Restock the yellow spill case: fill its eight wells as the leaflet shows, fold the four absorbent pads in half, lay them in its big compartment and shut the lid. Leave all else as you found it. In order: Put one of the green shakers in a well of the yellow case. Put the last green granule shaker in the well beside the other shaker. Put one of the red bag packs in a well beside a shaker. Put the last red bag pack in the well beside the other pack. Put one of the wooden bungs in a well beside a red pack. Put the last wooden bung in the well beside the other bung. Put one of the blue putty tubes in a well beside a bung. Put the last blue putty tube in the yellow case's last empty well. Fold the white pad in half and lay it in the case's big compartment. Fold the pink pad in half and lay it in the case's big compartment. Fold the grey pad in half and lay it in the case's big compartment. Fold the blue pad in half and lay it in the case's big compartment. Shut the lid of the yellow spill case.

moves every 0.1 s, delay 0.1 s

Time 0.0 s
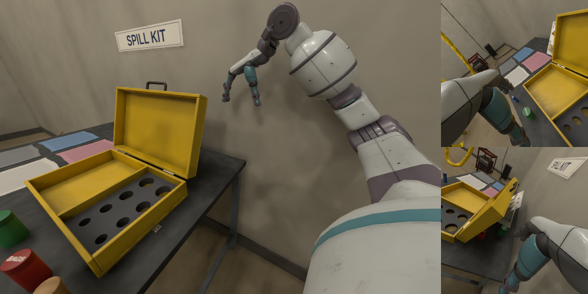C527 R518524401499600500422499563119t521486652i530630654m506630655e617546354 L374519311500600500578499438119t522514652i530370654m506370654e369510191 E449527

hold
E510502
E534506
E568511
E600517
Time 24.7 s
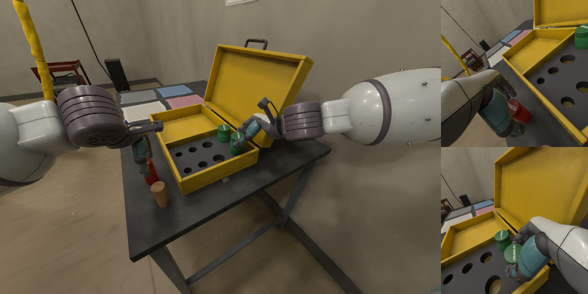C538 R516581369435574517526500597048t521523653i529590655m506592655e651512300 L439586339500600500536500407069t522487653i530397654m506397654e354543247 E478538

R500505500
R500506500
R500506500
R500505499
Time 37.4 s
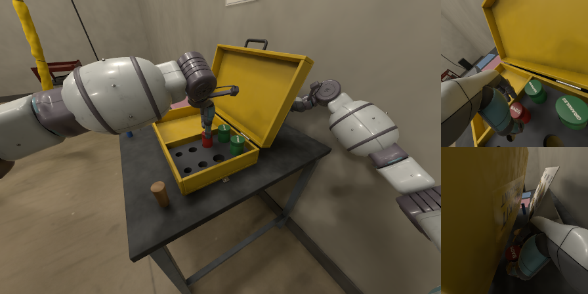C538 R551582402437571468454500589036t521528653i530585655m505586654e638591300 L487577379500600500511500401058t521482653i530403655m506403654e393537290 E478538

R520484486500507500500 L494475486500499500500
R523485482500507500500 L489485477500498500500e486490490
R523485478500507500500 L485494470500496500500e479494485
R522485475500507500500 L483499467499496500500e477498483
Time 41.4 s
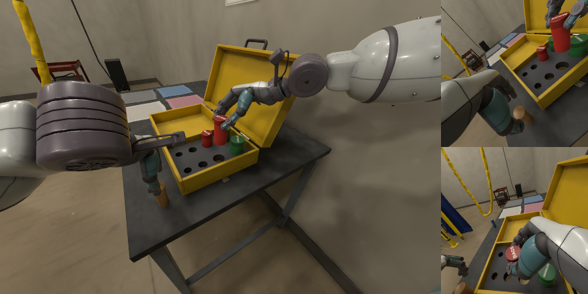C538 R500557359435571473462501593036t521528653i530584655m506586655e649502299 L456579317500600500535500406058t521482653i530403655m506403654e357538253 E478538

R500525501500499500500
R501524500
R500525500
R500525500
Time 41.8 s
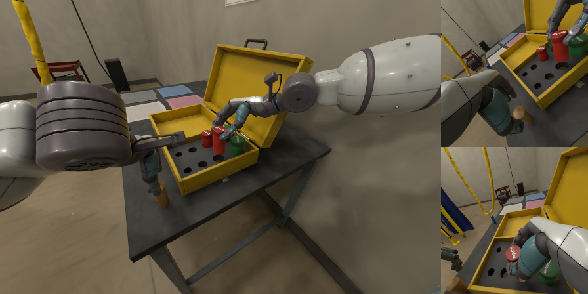C538 R499568359435571472461500592036t521528653i530584655m506586655e646503302 L456579317500600500535500406058t521482653i530403655m506403654e357538253 E478538

R500520500500501500500
R501513500
R501506500
hold
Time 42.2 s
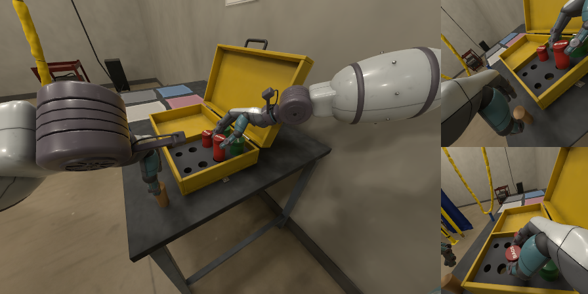C538 R499575359435571472461500592036t521528653i530584655m506586655e644503304 L456579317500600500535500406058t521482653i530403655m506403654e357538253 E478538

R500500500
hold
hold
Rt503524494
R499500502 L500502500
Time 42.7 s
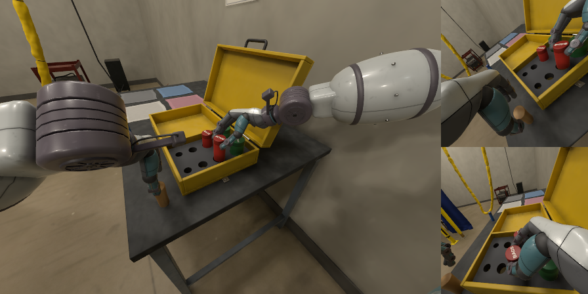C538 R499575359435571472461500592036t521528653i530584655m506586655e644503304 L456579317500600500535500406058t521482653i530403655m506403654e357538253 E478538

R498500504 L500505500
R498502504 L500506500
R499504502 L500506500
R500506500 L500506500
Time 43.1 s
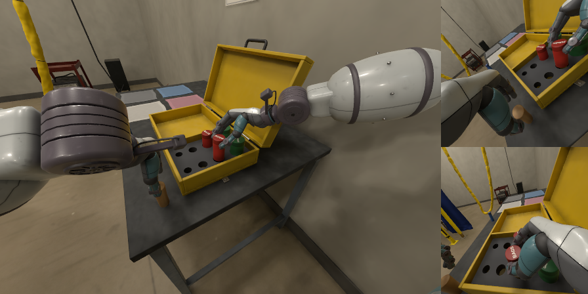C538 R499576360435571472461500592036t521528653i530585655m506586655e643503305 L456581317500600500535500406058t521482653i530403655m506403654e357539253 E478538

R500506500 L500506500
R500506500 L500506500
R500506500 L500506500
R500506500 L500506500
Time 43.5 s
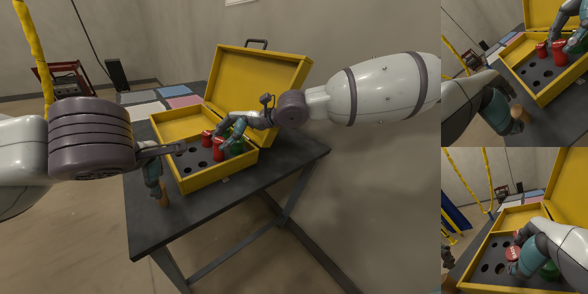C538 R498579360435571472461500592036t521528653i530585655m506586655e643503306 L456583317500600500535500406058t521482653i530403655m506403654e357541253 E478538

R500505500 L500506500
R500505500 L500506500
R501506500 L500506500
R501506500 L500506500
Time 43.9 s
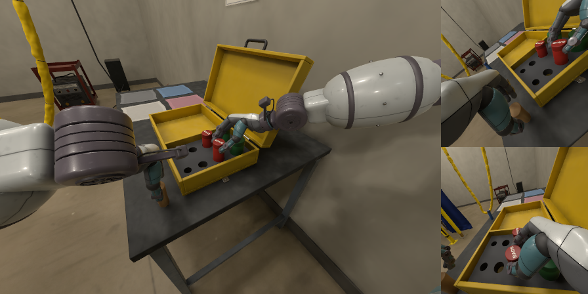C538 R498581360435571472461500592036t521528653i530585655m506586655e642504307 L456586317500600500535500406058t521482653i530403655m506403654e357542253 E478538

R500506500 L500506500
R500505500 L500506500
R500505500 L500505500
R500506500 L500503500e499498499
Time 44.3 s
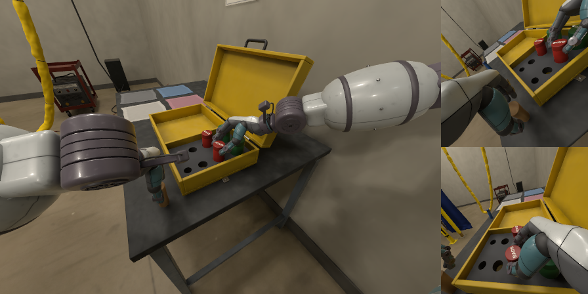C538 R499583360435571472461500592036t521528653i530585655m506586655e642506308 L456588317500600500535500406058t521482653i530403655m506403654e357544252 E478538

R500506500
R500506500 L500500500
R501508500
R500500501 L500500501
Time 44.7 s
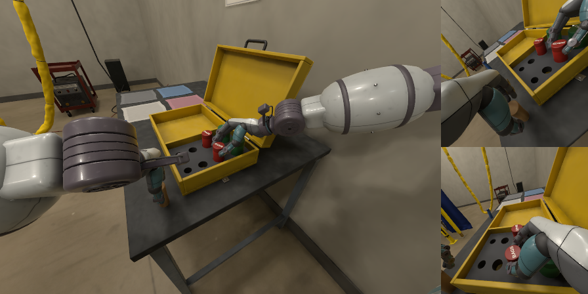C538 R498585361435571473461500592036t522528653i530584655m506585654e642507309 L456589317500600500535500406058t521482653i530403655m506403654e357544253 E478538

hold
R500500500
hold
hold
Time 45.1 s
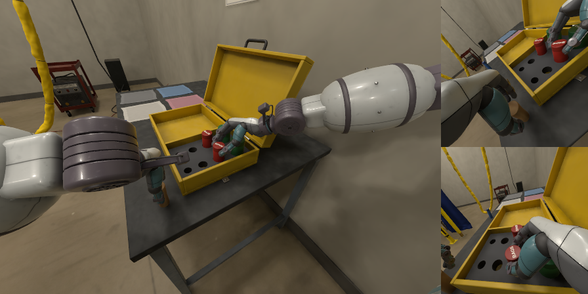C538 R499584360435571472461500592036t522528653i530584655m506585655e642507308 L456589317500600500535500406058t521482653i530403655m506403654e357544252 E478538

hold
Rt501515497i500490498m500495499 Lt500497500i500503500m500502500
Rt500503500i500498500m500499500 Lt500493500i500506500m500506500
Rt500499500i500501500m500501500 Lt500490500i500510500m500509500
Lt500489500i500511500m500511500
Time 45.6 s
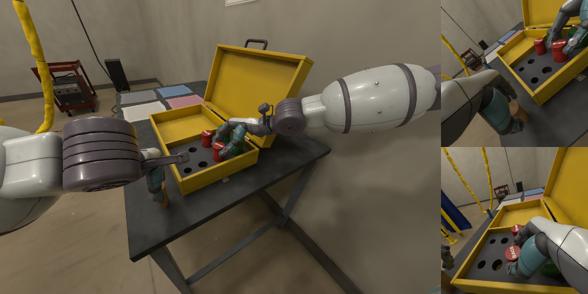C538 R499584360435571472461500592038t522527654i530585655m506586655e642507308 L456589317500600500535500406050t521478653i530406655m506406654e357544252 E478538

R500501500t500500499i500501500m500501500 Lt500490500i500511500m500511500
Rt500500499i500501500m500501500 Lt500491500i500511500m500511500
Rt500497500i500504500m500505500 Lt500502500m499500500
Rt499493500i500510499m500509499 Lt501494498i500503498m500500499
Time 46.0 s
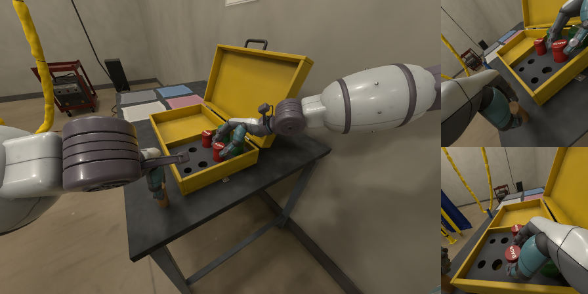C538 R499585360435571472461500592041t522525653i530587655m506587655e642507308 L456589317500600500535500406032t521470654i530418655m506417655e357544252 E478538

Rt499491500i500510499 Lt501484496i500507497m500502498
Rt500495500i500506499m500505500 Lt502480495i500508497m500505498
Rt500499500 Lt501485497i500508498m500504499
Rt500502500 Lt501485497i499510498m500507499
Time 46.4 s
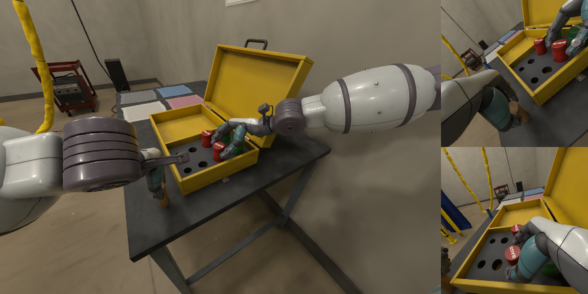C538 R499585360435571472461500592058t521518653i530596654m506596654e642507308 L456589317500600500535500406030t522468653i530418654m506416654e357544252 E478538

hold
Lm501507498
hold
hold
R500496500t500499500i500501500m500501500
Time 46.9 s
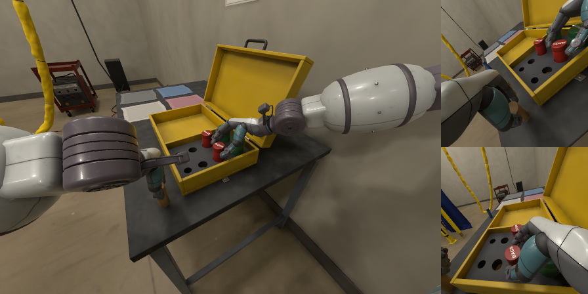C538 R499585360435571472461500592056t521520653i530596654m506596655e642507308 L456589317500600500535500406030t521468653i530418655m506417655e357544252 E478538

R500491500
R500486500
R500482499
R500479499
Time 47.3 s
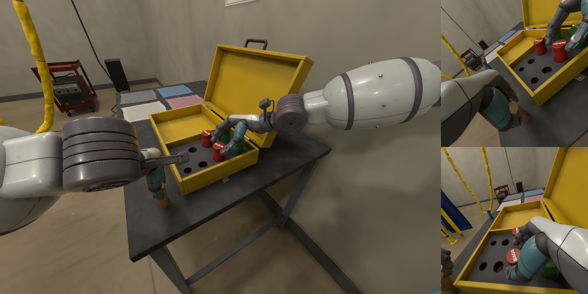C538 R499580360435571473461500592057t521519653i530597654m506597655e642504307 L456589317500600500535500406030t521468653i530418655m506417655e357544252 E478538

R501477499500501500500
R505474498500503500500
R509469496500504500500
R512465494500506500500 L500496499
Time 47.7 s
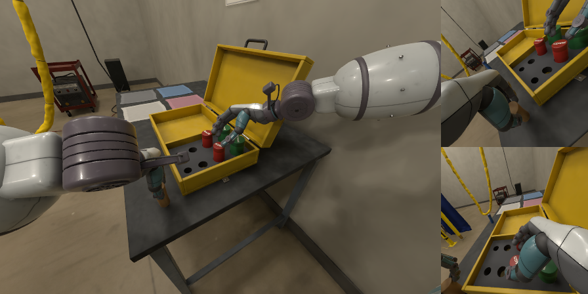C538 R500570360434571474464500593058t521519653i530597654m506597655e645502303 L456589317500600500535500406030t521468653i530418655m506417655e357544252 E478538

R513464493500507500500 L500491499
R513464493500507500500 L500484500
R515465494500507500500 L500479501
R519470493500508500500 L500474500
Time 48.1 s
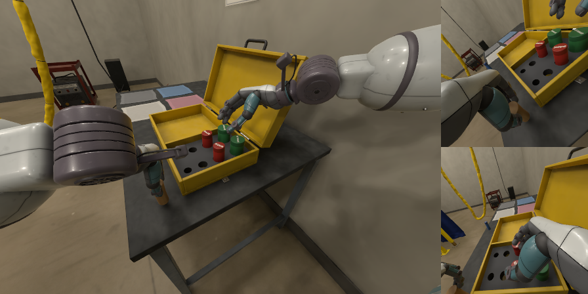C538 R506555357432570481474500596058t521519653i530597654m506597655e653505294 L456584317500600500535500406030t521468653i530419655m506417655e357542252 E478538

R525475492500509499500 L501470500e502480503
R530480490500510499500 L501467500e501477502
R534484490500511500500 L501466500e501480502
R535486490500511500500 L501468501e503481503
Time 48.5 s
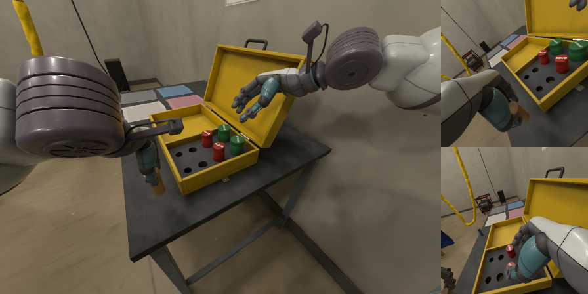C538 R517545354430571491488500599058t521519653i530597654m506597655e662520286 L456572317500600500535500406030t521468653i530419655m506417655e357535253 E478538

R535486490500511499500 L502472505
R534485491500511499500e499561494 L503481512
R534487491500511499500 L505490520500501500500
R535491494499509499500 L507496525
